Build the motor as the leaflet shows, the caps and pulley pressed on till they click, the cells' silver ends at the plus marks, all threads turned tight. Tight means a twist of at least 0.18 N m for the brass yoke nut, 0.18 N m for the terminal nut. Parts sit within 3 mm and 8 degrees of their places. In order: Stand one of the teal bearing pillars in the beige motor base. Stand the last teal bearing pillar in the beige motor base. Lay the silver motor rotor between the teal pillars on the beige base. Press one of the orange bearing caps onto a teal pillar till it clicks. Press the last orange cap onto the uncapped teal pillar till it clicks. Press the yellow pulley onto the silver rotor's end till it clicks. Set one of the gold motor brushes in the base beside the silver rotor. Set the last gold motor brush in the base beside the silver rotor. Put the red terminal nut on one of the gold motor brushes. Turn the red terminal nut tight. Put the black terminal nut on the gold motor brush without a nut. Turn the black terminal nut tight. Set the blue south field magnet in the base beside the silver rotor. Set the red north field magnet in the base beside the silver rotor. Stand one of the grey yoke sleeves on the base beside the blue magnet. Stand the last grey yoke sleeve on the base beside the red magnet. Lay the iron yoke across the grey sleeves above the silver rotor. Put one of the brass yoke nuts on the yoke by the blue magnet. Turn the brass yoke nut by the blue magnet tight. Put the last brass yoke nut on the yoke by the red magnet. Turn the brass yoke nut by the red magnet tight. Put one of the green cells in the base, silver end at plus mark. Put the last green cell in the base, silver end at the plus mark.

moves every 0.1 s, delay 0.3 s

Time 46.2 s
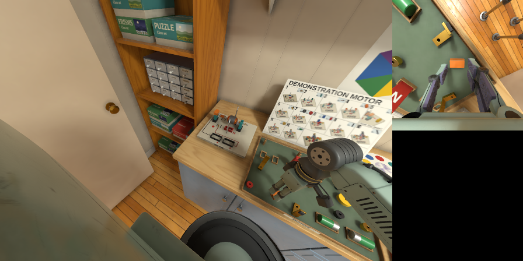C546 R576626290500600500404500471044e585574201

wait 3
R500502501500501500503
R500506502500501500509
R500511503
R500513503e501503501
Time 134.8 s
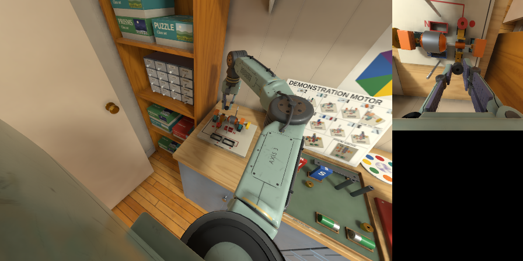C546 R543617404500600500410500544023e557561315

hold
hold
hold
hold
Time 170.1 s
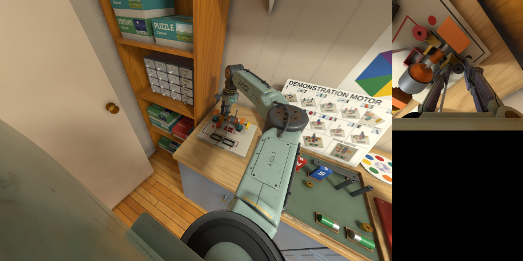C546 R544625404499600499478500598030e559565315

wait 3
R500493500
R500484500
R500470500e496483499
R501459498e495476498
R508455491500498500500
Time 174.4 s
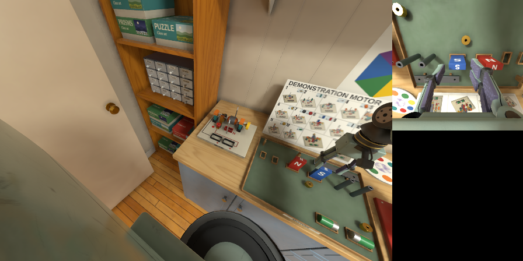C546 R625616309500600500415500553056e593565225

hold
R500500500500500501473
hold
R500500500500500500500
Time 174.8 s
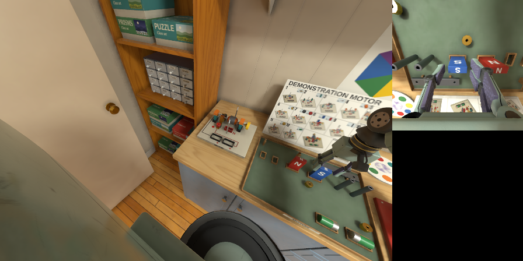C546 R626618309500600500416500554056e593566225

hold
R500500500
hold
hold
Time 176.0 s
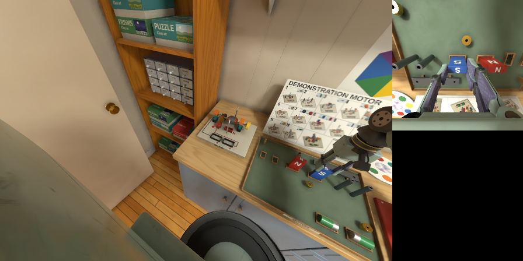C546 R626615309499600500416500554039e593564225

R479456524
R468469537e498481530
R462483544e498485535
R459492548e498490538
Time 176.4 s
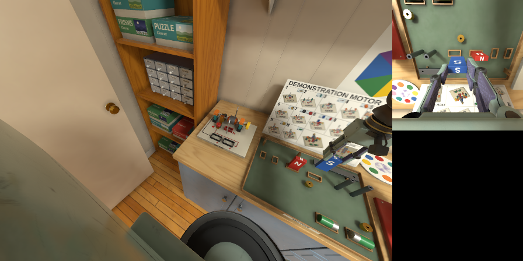C546 R621597314499600500416500554039e592555231

R458497548e498495540
R458499549e496497542
R459500548e493497543
R458500548e490497545
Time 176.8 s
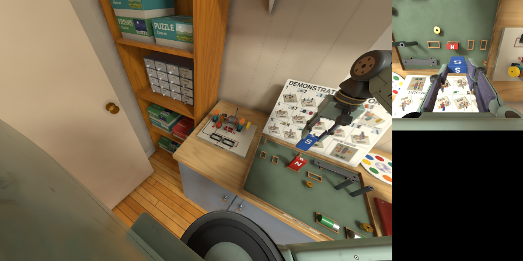C546 R604592335500600499416500554039e591550248

R457499549e487498547
R458499548e484498548
R458499548e480499548
R457499549e476500549
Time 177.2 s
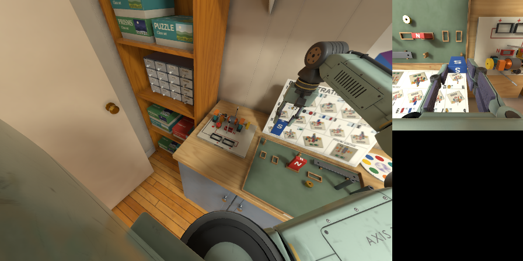C546 R586592356500600499416500554039e587549268

R458500548e472500548
R458500548e468501548
R463501543e467503543
R472509532e476507530
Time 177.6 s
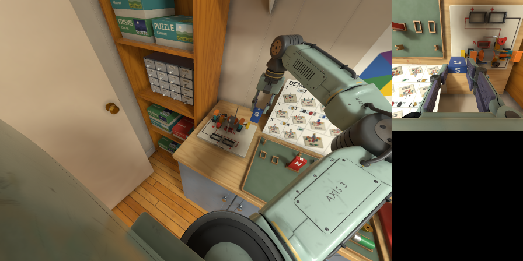C546 R567592378499600499416500554039e577549290

R482520521501499500500e487511518
R492530511e498514509
R499535503e506516501
R501526499
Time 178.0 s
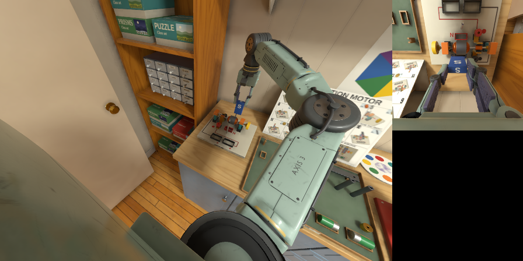C546 R555597393500600499415500553039e566552305

R501514499
R500505500
hold
hold
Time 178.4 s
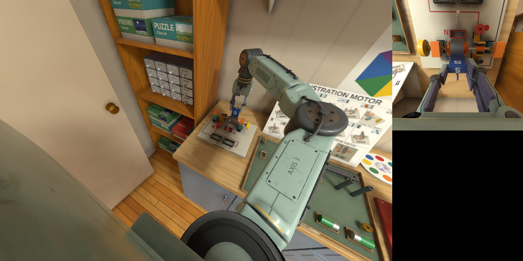C546 R554608394500600500415500553039e568557305

hold
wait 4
R501500499500501500500
R501502499
R501504500
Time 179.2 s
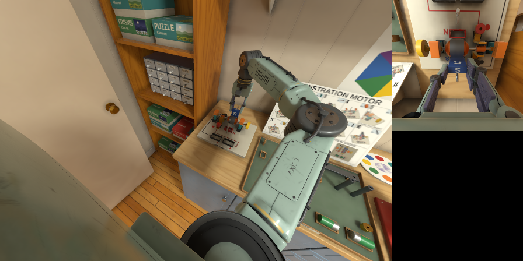C546 R554608394500600500415500553039e568557305

R500504500
R500504500
R500504500
R500505500
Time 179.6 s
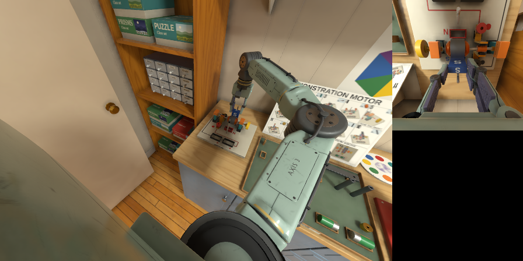C546 R555610394499600500416500554039e569558305

R500505500
R500504500
R500504500
R500504500
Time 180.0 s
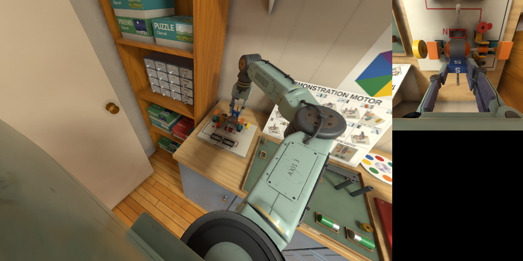C546 R555612394499600500416500553039e569559305

R500503499
hold
hold
R500500500499500500510
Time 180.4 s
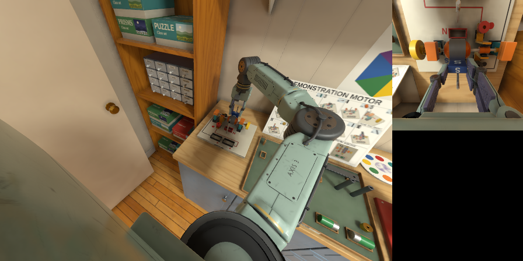C546 R555614394499600500416500554039e569561305

R500500500499500500508
hold
hold
hold
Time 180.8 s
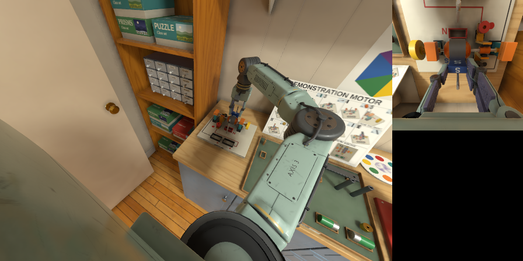C546 R555614394499600500415500553043e569561305

hold
R500493500
R501486498
R506482492e504488492
R514484483e512487482
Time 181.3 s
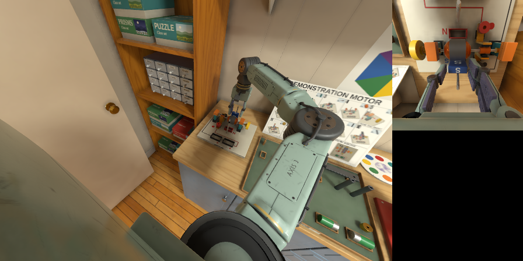C546 R555614394499600499415500553047e569560305

R523490469e523490470
R531496459500500500504
R536499453
R536500452500500500506e528499451
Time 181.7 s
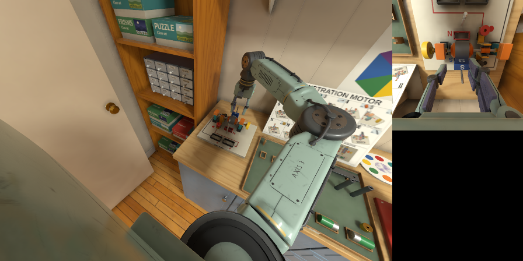C546 R559607388500600500415500553047e574556297

R537501450e524497449
R536500451e520499450
R537500450499500501500e517502449
R538501450e513502450
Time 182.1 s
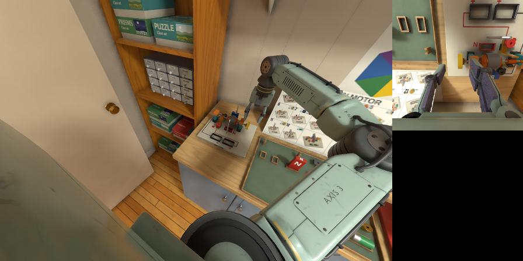C546 R575607365500600501415500553054e587555275

R538503450e509501450
R537504450499500500503
R535506452499500500503
R534509454499500500503e502507457
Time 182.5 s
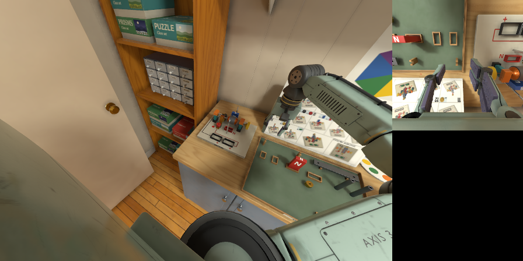C546 R591607343500600500415499553054e592555253

R528509463e500505467
R520507474e499504477
R510504487
R504502496
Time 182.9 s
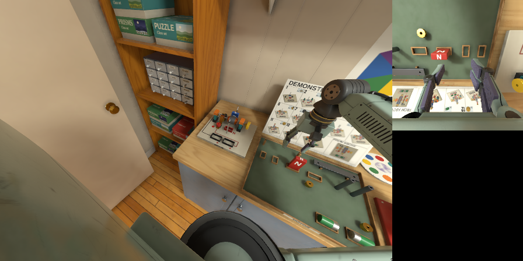C546 R604610325500600500415500553057e593558234

hold
R500500500
hold
R500500500
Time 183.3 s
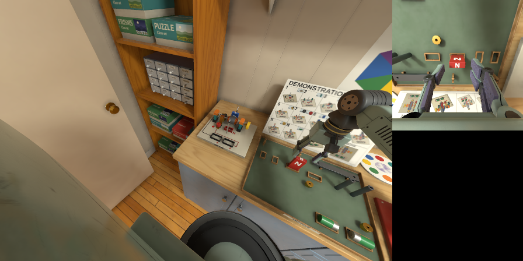C546 R608612320500600500415500553057e593559232

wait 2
R500502500
R500505500
R500510500
R500514500
R500513500
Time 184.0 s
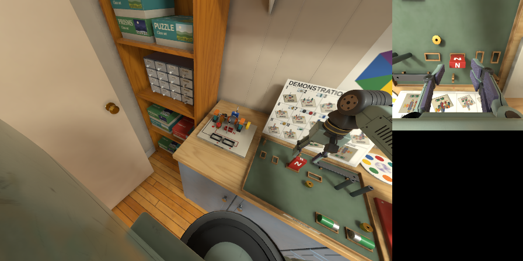C546 R608613320500600499415500553057e593559232

R500510500
hold
hold
R500500500500500500471
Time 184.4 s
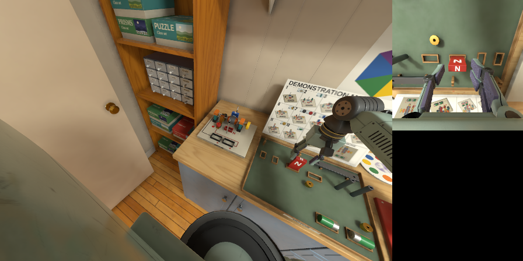C546 R608617320500600500415500553057e593562231

hold
hold
hold
hold
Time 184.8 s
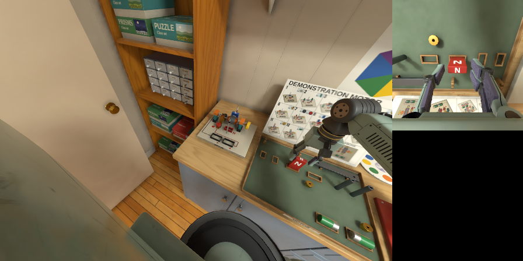C546 R608618320500600500415500553053e594563231

hold
hold
hold
hold
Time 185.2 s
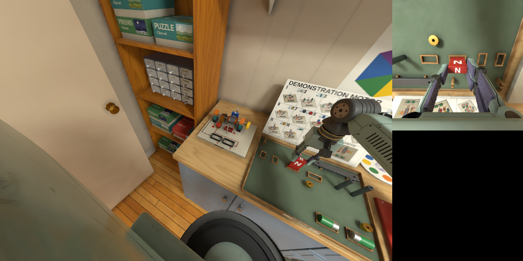C546 R608618320500600500415500553040e593563231

hold
R500493500
R499485501e498489501
R493471506
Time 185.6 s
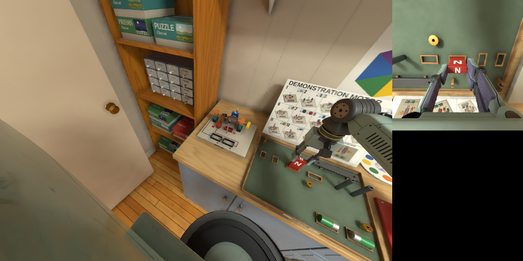C546 R608618320500600500415500553039e593563231

R484460514
R472456525e496477524
R463458534e494475533
R457468538e493479538
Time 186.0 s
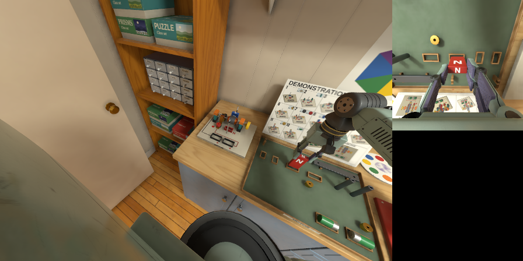C546 R604607323500600500415500553039e593557234

R455479540e493485540
R456490540e492491541
R455496541e490493543
R455500540e489497542
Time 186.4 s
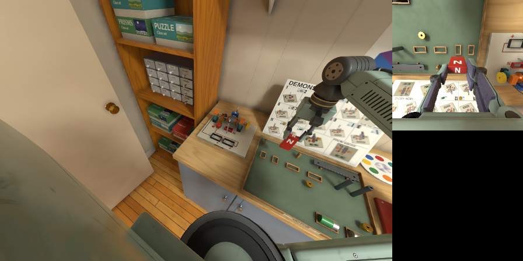C546 R587593339500600499415500553039e590548251

R455500540e486497544
R456500540e483498544
R456499540e480498544
R458500538e478499541
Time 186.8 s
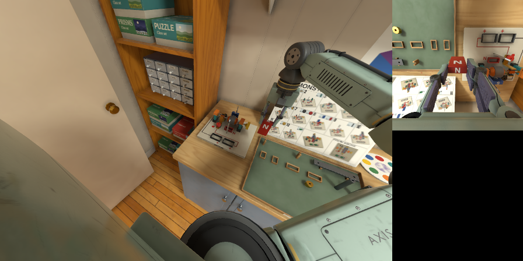C546 R570592355500600499415500553039e585545271

R460502535e478502537
R472512524e485505526
R484522514
R494530507
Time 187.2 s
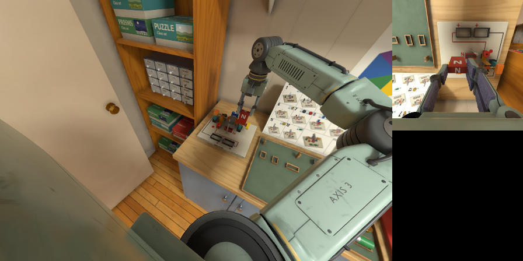C546 R551593373500600499416500554039e576545290

R499532502
R500525499
R500513499
R501504500
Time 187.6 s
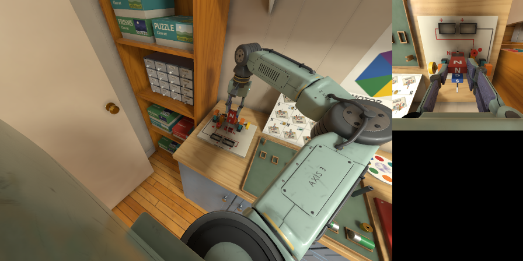C546 R545603379500600499416500553039e575551294

R501501500
hold
hold
hold
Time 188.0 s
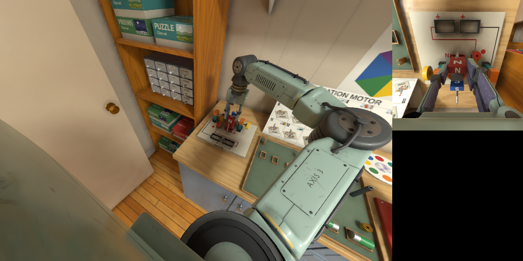C546 R545609379500600500416500554039e576553294

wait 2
R500500500
R500501500500499500500
R500502500e500498499
R500503500e500498499
R500503500
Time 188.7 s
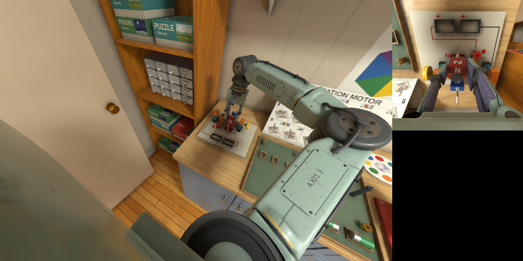C546 R545609378500600499415500553039e576554294

R500504500
R500505500
R500505500
R500504500
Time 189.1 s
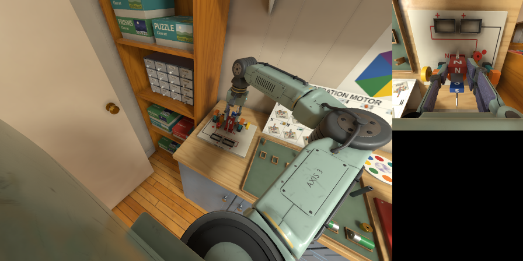C546 R545611379500600499415500553039e576554294

R500504500
R500504500
R500504500
R500503500
